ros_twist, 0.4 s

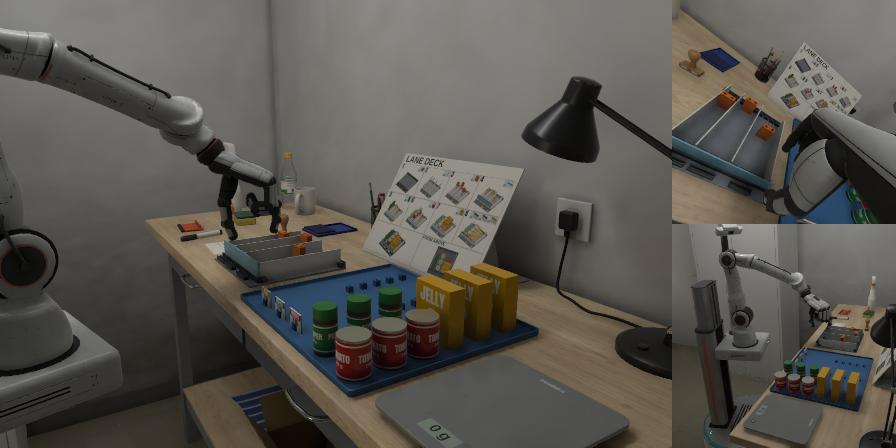R 547 -33 130, 3 -5 -100, 93 -36 5, 50, tips 22 15 176, 22 112 178, 8 62 106, -14 58 94, -30 56 84. Base. Camera -159 -1023 423, 68 69 -23, 71 -70 -2

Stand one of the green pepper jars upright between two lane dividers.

twist: {linear: {x: -0.044, y: -0.234, z: 0.014}, angular: {x: 0.03, y: 0.02, z: -0.31}}
gripper: {position: 0.036}
thumb: {thumb_x: 0.000, thumb_y: 0.010, thumb_z: 0.000}
index: {index_x: 0.000, index_y: -0.013, index_z: 0.000}
middle: {middle_x: 0.000, middle_y: 0.000, middle_z: -0.003}
ring: {ring_x: 0.000, ring_y: 0.000, ring_z: 0.000}
little: {little_x: 0.000, little_y: 0.000, little_z: 0.000}
cmd_vel: {linear: {x: 0.000, y: 0.000}, angular: {z: 0.000}}
